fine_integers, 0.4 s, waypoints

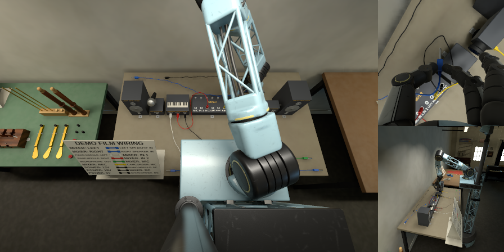R 601 -172 196, 27 -18 -95, -81 -57 -12, 7, tips 0 -19 176, 30 90 179, 0 12 178, -30 90 178. Base. Head 0 69. Camera -4 204 1113, 36 0 -93, 0 -100 0
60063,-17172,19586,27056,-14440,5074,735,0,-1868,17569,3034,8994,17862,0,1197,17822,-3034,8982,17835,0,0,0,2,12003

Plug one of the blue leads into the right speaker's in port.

51087,-17897,19588,28888,-11979,6044,0,0,741,16366,3034,9394,17662,0,-2612,15513,-3034,9383,17635,0,-1,3,4,11980
